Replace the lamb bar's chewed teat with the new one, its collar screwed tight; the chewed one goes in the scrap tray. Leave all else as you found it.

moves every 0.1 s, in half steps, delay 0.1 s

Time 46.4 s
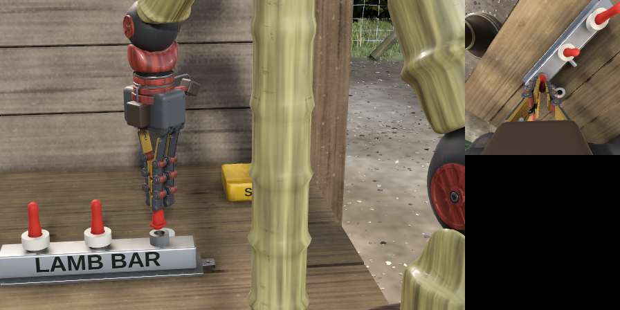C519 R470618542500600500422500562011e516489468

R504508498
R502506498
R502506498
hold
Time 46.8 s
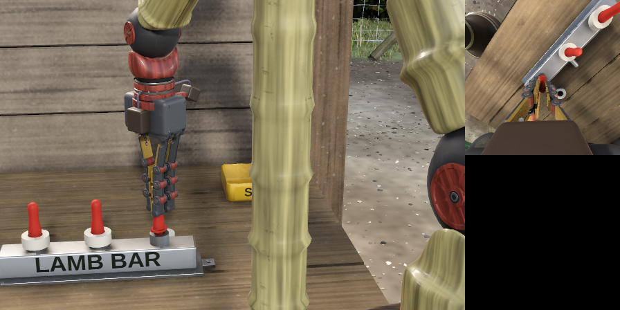C519 R471621542500600500422500562011e516490469

R502500496
hold
R502496498
hold
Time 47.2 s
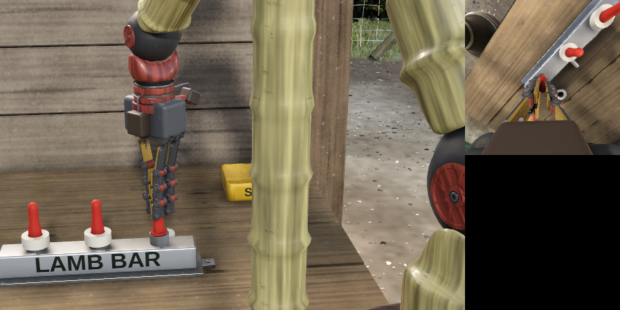C519 R471622542500600500422500562011e515490469

hold
R502496498500500500521
hold
hold
hold
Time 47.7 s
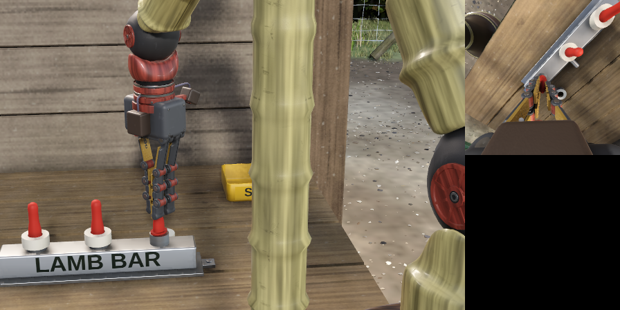C519 R471622542500600500422500562011e515490469

hold
hold
hold
hold
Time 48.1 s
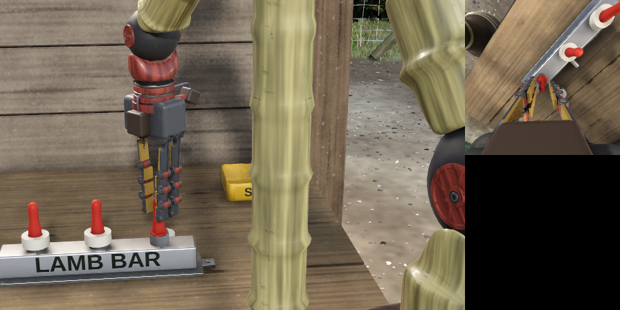C519 R471622542500600500422500562032e515490469

hold
hold
R502468498500488500500
R502440498500478500500
R502420500500472500500
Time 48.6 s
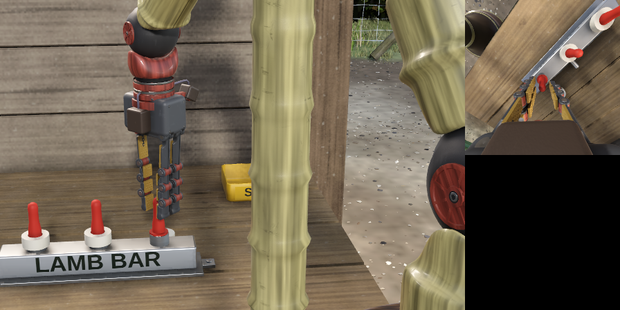C519 R470618543500600500419500558032e516490469

R502430504500472500523
R502448524500472500500
R499472546500472500500
R499506570500468500500
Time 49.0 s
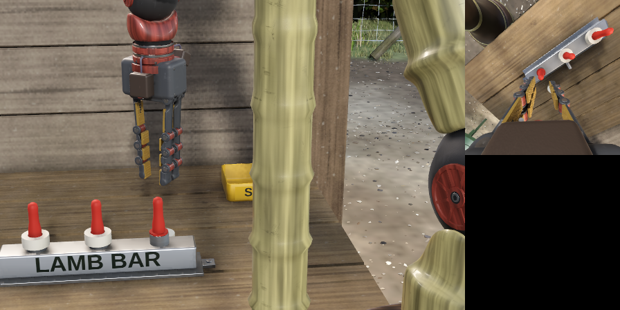C519 R471606546500600501409500541034e518485466

R498538582500462500500
R500570578500456500500
R499588564500452500500
R501598542502454502500
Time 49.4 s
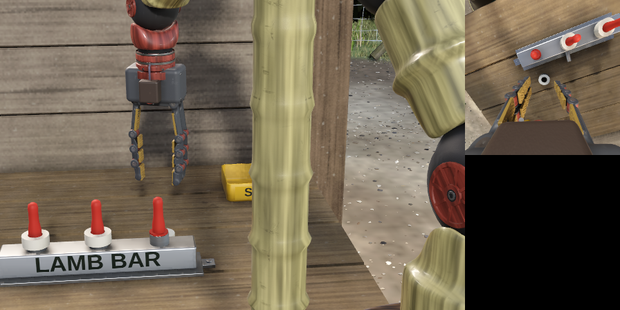C519 R470616562500600499401501515055e515497477

R502594524502458502500
R503576508502470502500
R502554500502480502500
R502528496
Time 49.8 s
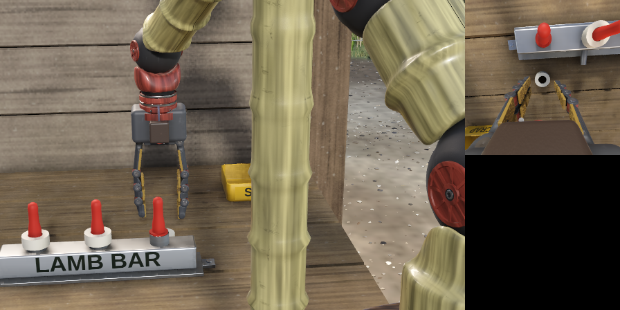C519 R470633567500600499401500489055e513511485

hold
R502498498502500500500
hold
R502496498
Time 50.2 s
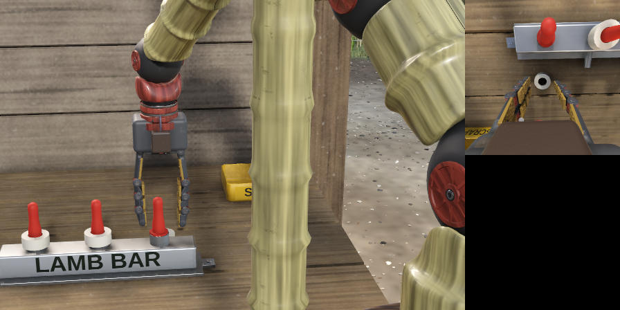C519 R470636567500600500401500486055e513513486

R502506498
R502524498
R504538498
R502536498
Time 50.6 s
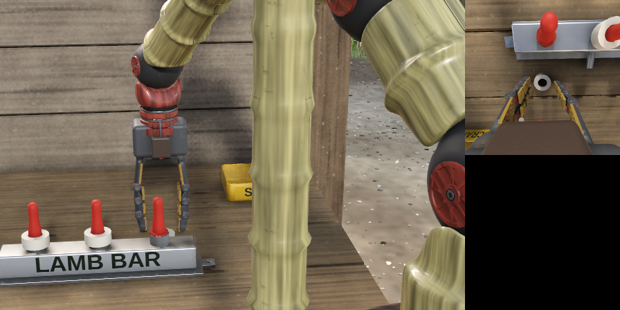C519 R470640567500600500401500486055e512514487

R502520498
R502506498
hold
hold
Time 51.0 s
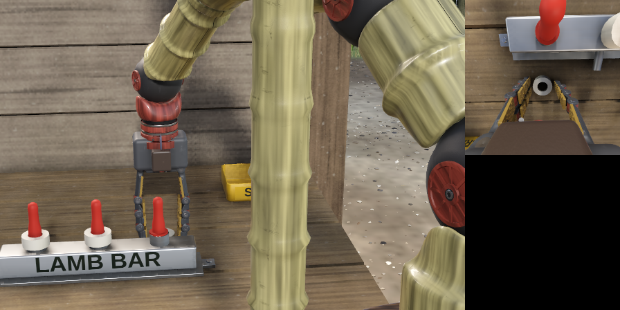C519 R470644567500600500401500486055e512518488

hold
R502496498500500500480
hold
hold
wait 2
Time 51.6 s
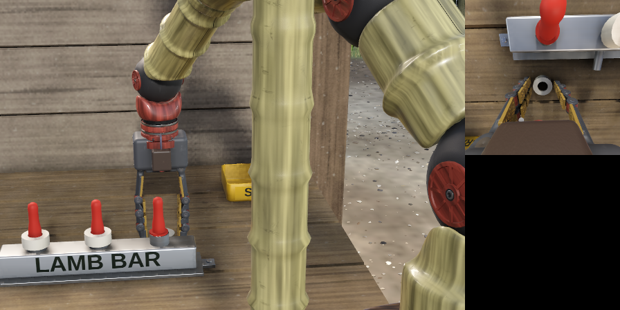C519 R470644567500600500401500486051e512518488

hold
hold
hold
R502490498500500500492
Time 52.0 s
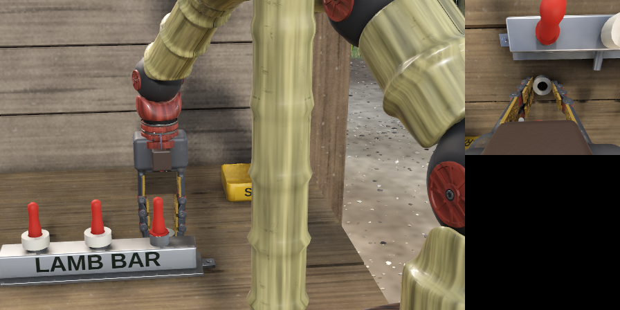C519 R470644567500600500401500486042e512518488

R502462496500498500500
R502428496
R501392490500494500500
R504376478500492500500
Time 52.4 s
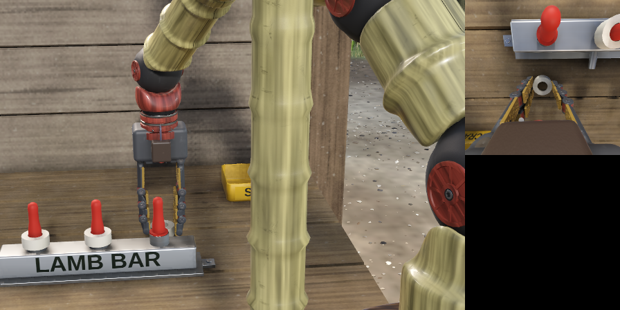C519 R470638567500600500401500485042e512514486

R503370462500492500500
R504378444498492500500
R504400423498492500500
R505426411498492498500
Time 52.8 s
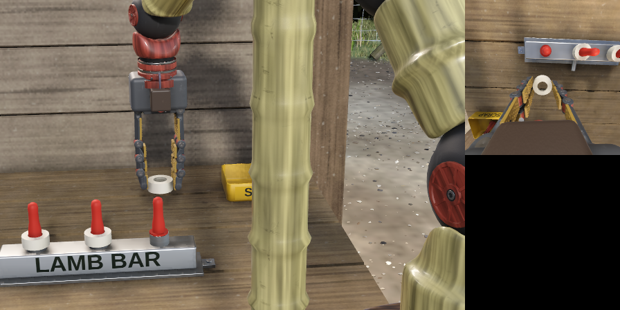C519 R470614560499600501402500480042e516496477

R506468415498492498500
R505506431498494498500
R505546460498496500500
R503568482498496500500
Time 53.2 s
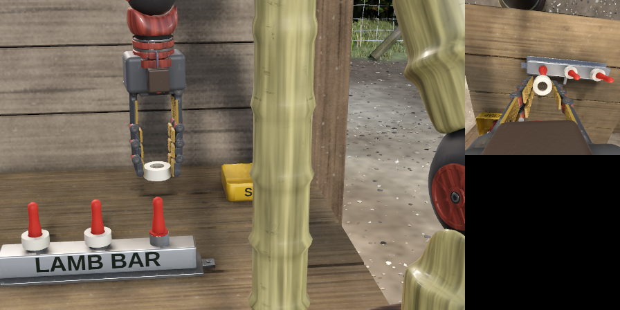C519 R471605546500600501403500475042e518484466

R502582494
R502588496
R504574494
R504550496
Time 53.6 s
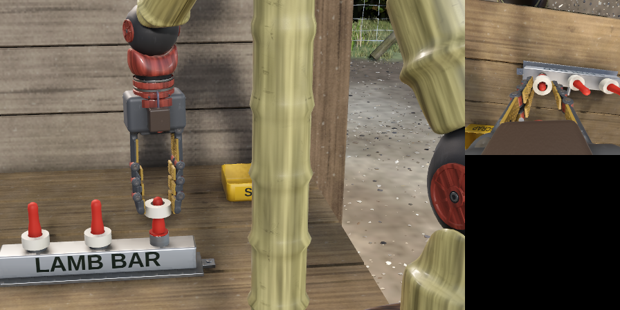C519 R471620542500600499404500473042e515491470

R502520498
R504506498
hold
hold
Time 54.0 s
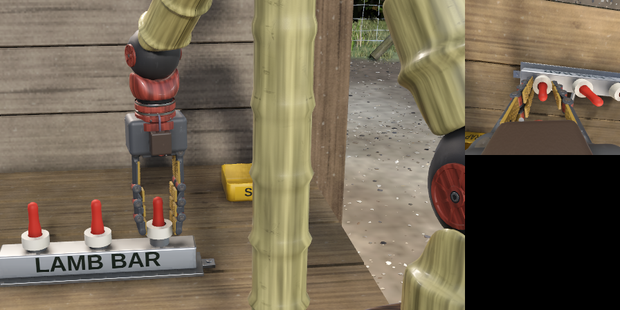C519 R471629542500600500404500473042e514494472

R500500498500524500500
R500500498500550500500
R500500498500580500500
R500500498500600500500
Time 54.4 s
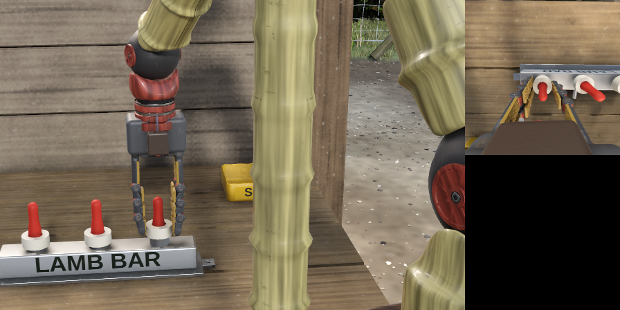C519 R471629542500600500401500489041e514495472

R500500498500610500500
R500500498500614500500
R500500498500614500500
R500500498500614500500
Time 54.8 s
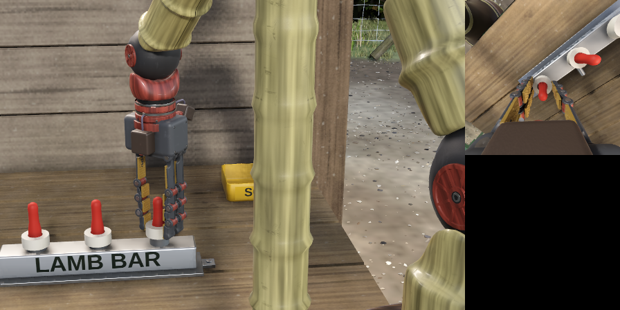C519 R471629542500600500418500557041e514495472

R500500498500614500500
R500500498500614500500
R500500498500614500500
R500500498500614500500
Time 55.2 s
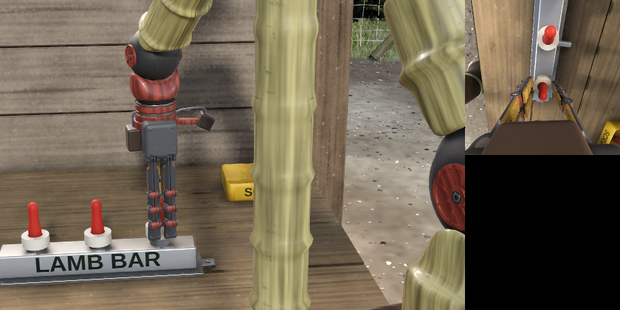C519 R471629542500600500483500599041e514495472

R500500498500614500500
R500500498500614500500
R500500498500616500500
R500500498500616500500
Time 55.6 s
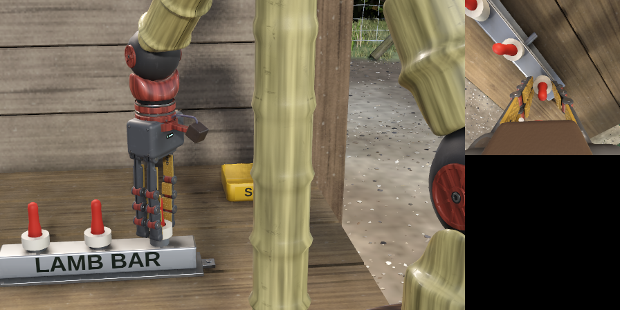C519 R471629542500600500558500581041e514495472

R500500498502614500500
R500500498502614500500
R500500498500614500500
R500500498500614500500
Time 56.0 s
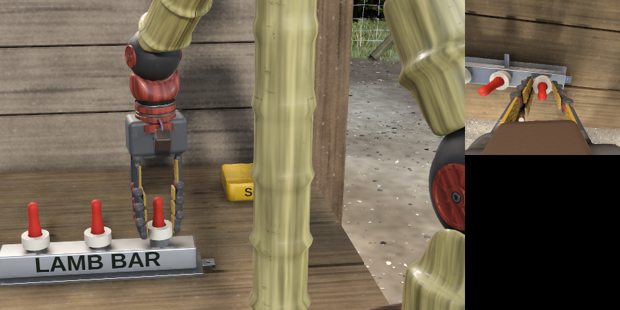C519 R471629542500600500599500516041e514495472

R500500498500614500500
R500500498500614500500
R500500498500614500500
R500500498500614500500
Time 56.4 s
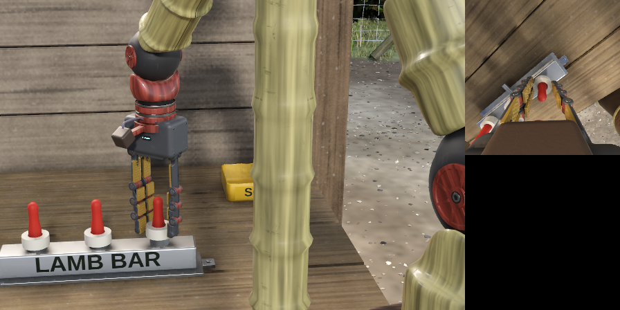C519 R471629542500600500581500441041e514495472

R500500498500614500500
R500500498500614500500
R500500498500614500500
R500500498500614500500
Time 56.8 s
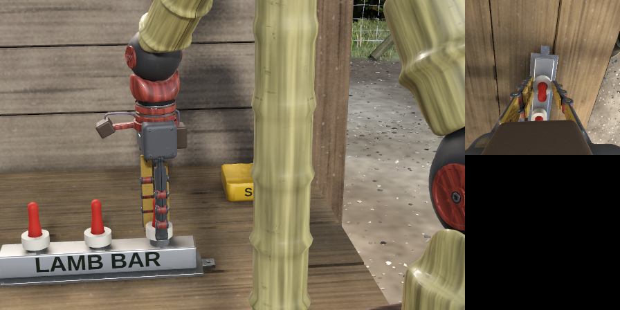C519 R471629542500600500515500401041e514495472

R500500498500614500500
R500500498500608500500
R500500498500572500500
hold
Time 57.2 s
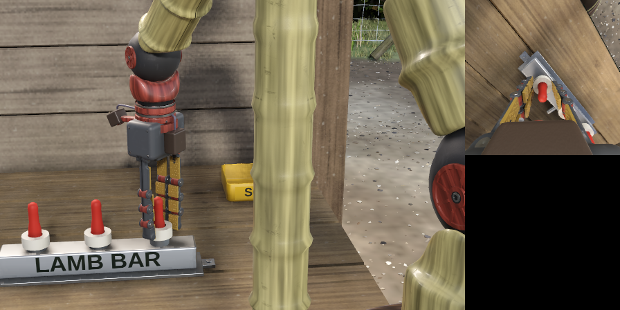C519 R471629542500600500441500419041e514495472

hold
hold
R502496498
hold
hold
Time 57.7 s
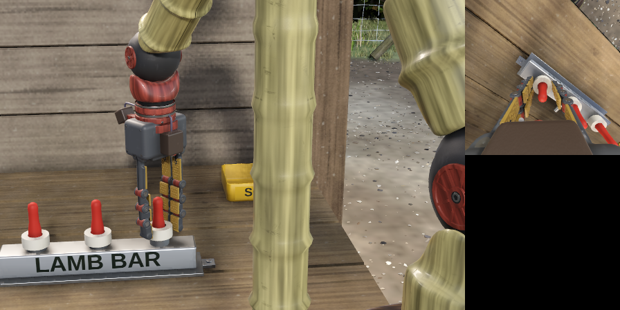C519 R471630542500600500432500427041e514495472

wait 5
R502498498500500500510
R500500498500498500509
hold
R502500498500496500500
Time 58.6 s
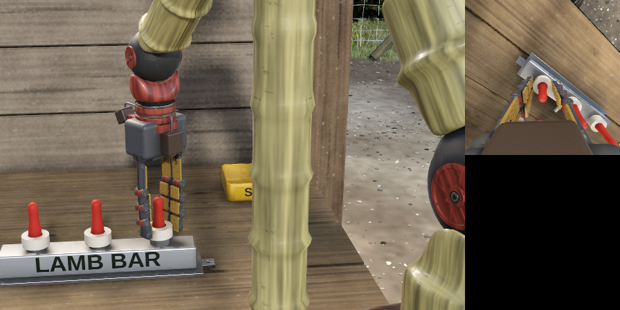C519 R471630542500600500432500427042e514495472

R502496498500482500500
R504494496500460500500
R502494496500428500500
R502496498500402500500
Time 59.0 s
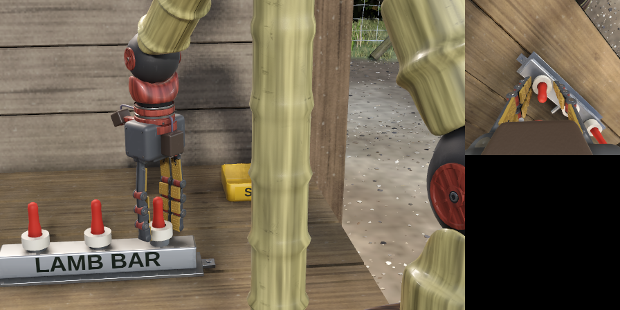C519 R471630542500600500442500418051e514495472

R502496498500390502500
R502496498500388502500
R504494498500386500500
R502496498500386500500
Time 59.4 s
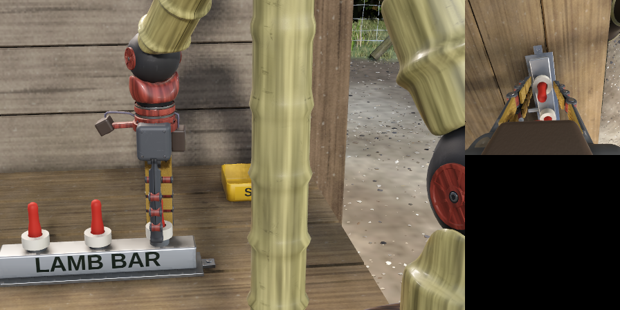C519 R471630542500600500510500401051e514495472

R502496498500386500500
R502496498500388500500
R502494498500386500500
R502496498500386502500
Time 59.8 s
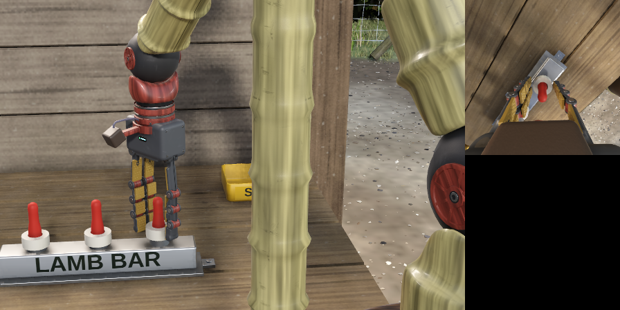C519 R471630542500600500578500438051e514495472

R502496498500386502500
R504496498500388500500
R502496498500388500500
R502496498500386500500
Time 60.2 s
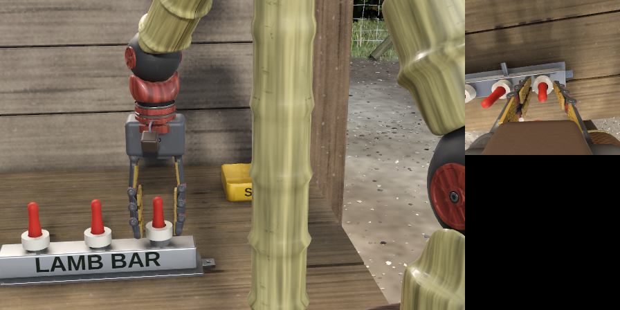C519 R471630542500600500600500503051e514495472

R502496498500386500500
R502494498502386500500
R502496498500388502500
R502496498500388502500
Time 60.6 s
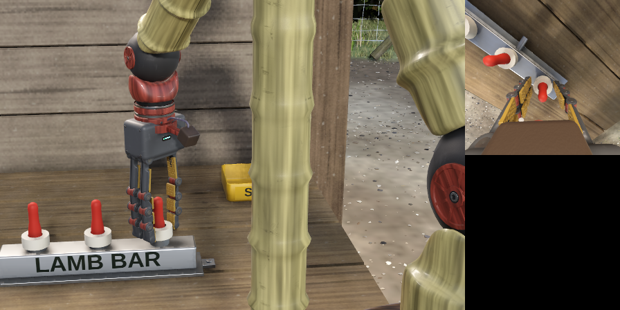C519 R471630542500600500560500580051e514495472

R502496498500388500500
R502496498502386500500
R502496498500386500500
R502496498500392500484
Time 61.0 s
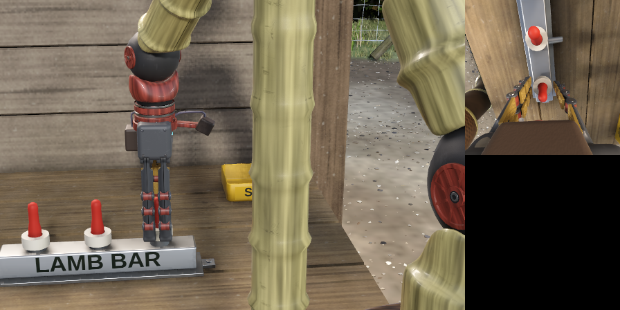C519 R471630542500600500486500599051e514495471

R502496498500416500500
R502496498500444500500
R502496498500472500500
R502494498
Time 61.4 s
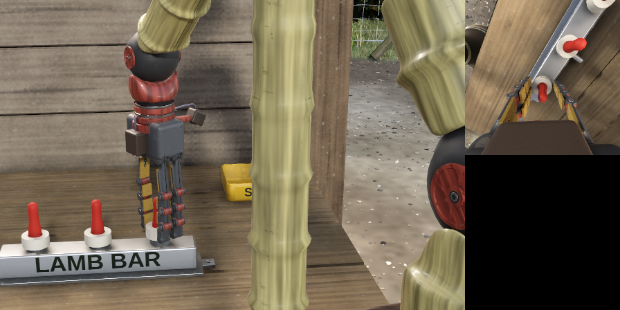C519 R471630542500600500432500573048e514495472

hold
R502496498500504502500
R502496498500520502500
R502496498502542500500
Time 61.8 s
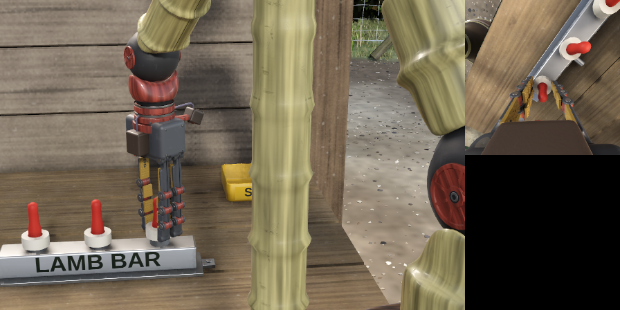C519 R471630542500600500429500571042e514495472

R502496498502574500500
R502496498500600500500
R502496498500614502500
R502496498500616500500
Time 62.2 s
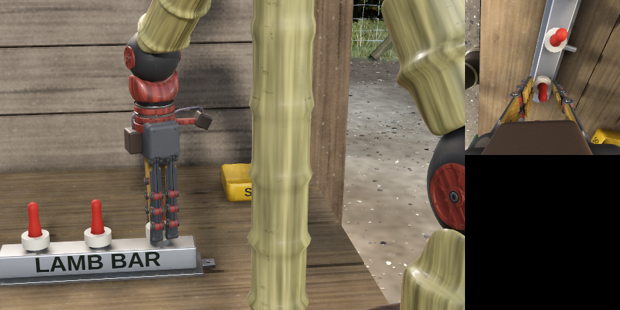C519 R471630542500600500460500591041e514495472

R502496498500618500500
R502496498500618500500
R502496496500618500500
R502496496500616500500
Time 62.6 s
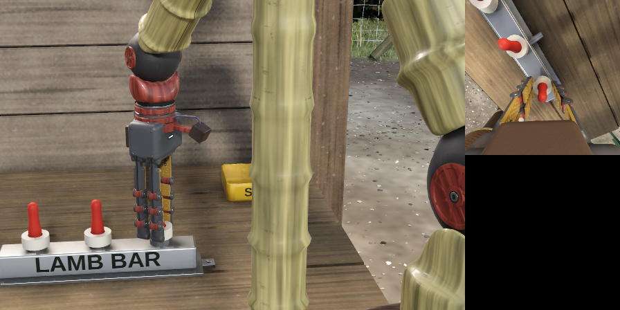C519 R471630542500600500548500588041e514495472

R502496496500616500500
R502496496500618500500
R502496496500618500500
R500496496500618500500
